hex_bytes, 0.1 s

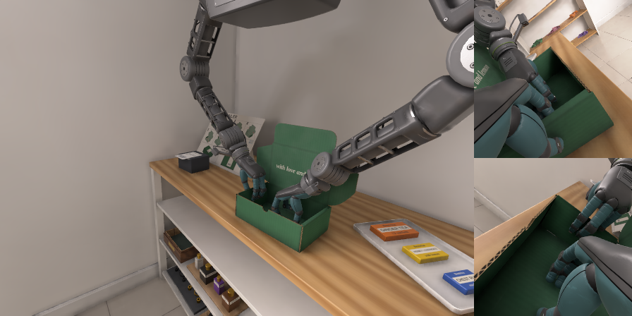R 162 389 633, -1 100 -1, -69 0 72, 36, tips 16 20 124, 23 71 125, 6 71 124, -10 40 65. L 64 355 731, 10 99 -7, -68 12 73, 7, tips 15 -37 123, 23 -58 124, 6 -60 123, -10 -43 54. Base. Camera 1185, 1 29 96, 100 -3 0

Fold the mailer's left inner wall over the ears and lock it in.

80080080080080080094080080080080080080080080080080080080080A7F67FC7DC7FA7EAFFF80080C8057FF7F18008037F47F8800800800800800800
